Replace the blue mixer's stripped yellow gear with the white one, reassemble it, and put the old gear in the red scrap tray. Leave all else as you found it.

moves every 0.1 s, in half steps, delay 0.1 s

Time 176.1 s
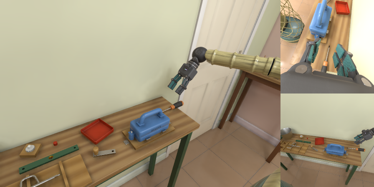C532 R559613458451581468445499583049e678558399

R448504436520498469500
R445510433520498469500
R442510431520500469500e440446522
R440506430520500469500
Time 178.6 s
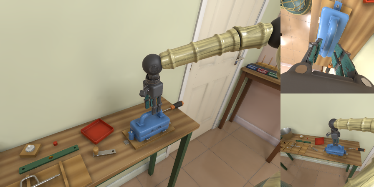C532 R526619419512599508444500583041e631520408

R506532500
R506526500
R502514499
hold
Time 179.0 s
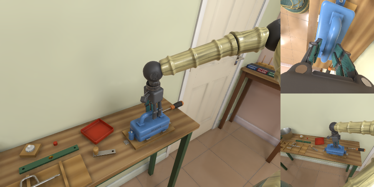C532 R527626419512599509443499582041e631523409

hold
hold
R500500500500500500460
R500500500500500500460
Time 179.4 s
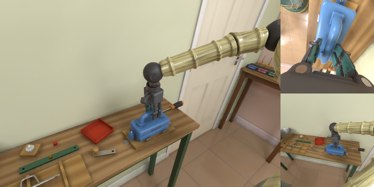C532 R527627419512599509443499582041e631524410

R500498500500500500460
R499498498500500500472
hold
hold
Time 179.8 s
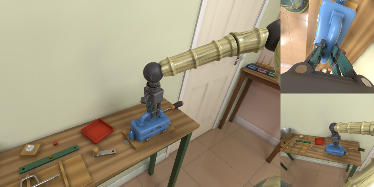C532 R527627419512599509443499582021e631524410

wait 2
R500494500
R500490500
R499488498
R499488498
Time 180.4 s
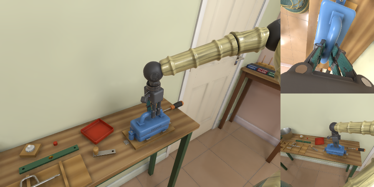C532 R527626419512599509443499582021e631523409

hold
R498496501
hold
hold
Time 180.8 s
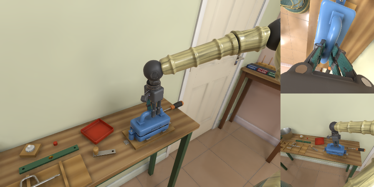C532 R527624419512599509443499582021e631523409

R499480498
R499464498500502500500e510490493
R499466496500514500500e507490494
R499480496500528500500e499492496
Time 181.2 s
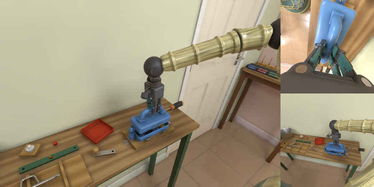C532 R527620419512599509445499583021e632521408

R497490497502538499500e493488496
R497496497500544500500e489488497
R498496494500546500500
R498498494500546500500
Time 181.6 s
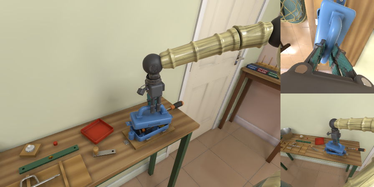C532 R527618419514599505472499596021e631519407

R499500496499546498500e491494498
R499500496499546498500
R499500496500544500500
R498498494500544500500e498496499
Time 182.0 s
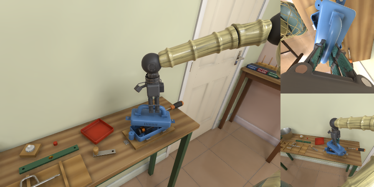C532 R527618418516599500506499600021e629517407

R498498494500546500500
R498498494500546500500
R498498494500546500500e499492496
R496498495500546500500
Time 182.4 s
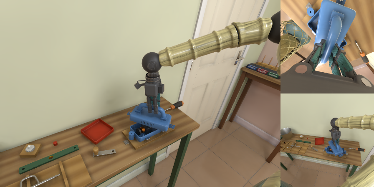C532 R526618417514599495540499592021e628515406

R498498494500546500500
R499498496500546500500e503494495
R498498494500542500500
R499500496500538500500
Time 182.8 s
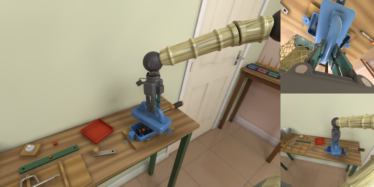C532 R526618416511599490569499572021e628514405

R499500496500530500500e501496498
R497498497500520500500
R498498499500510500500
hold
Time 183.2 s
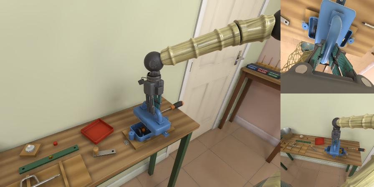C532 R526618415509599488582499557021e629513404

hold
R489502491501500498500
R476506482503500495500
R463508473505500494500e449488503
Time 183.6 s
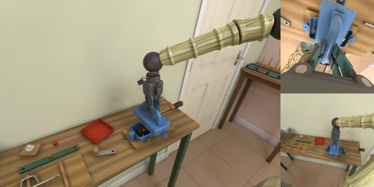C532 R524619414510599488582498557021e627512404

R458508471505500494500e444490502
R468516476
R481522487501500498500
R492524494
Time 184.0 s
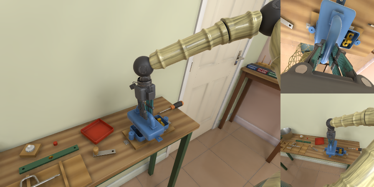C532 R517622409514599491582494556021e616510404

R498520499
R499512498
hold
hold
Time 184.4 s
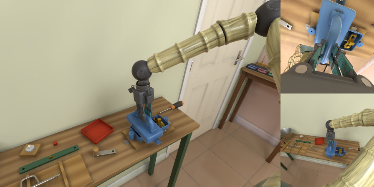C532 R516625409514599491582493557021e613510405

hold
R500500500
R500502500
R500504500
R499504498
R499504498
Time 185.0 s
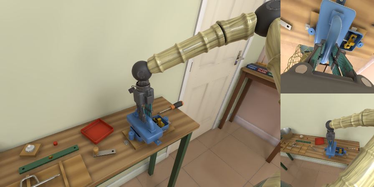C532 R516626409514599491582493557021e612511405

R500498500
R500498500
hold
hold
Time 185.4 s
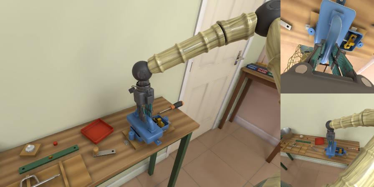C532 R516626409514599491582493556021e612510405

hold
hold
R499500498500500500529
hold
hold
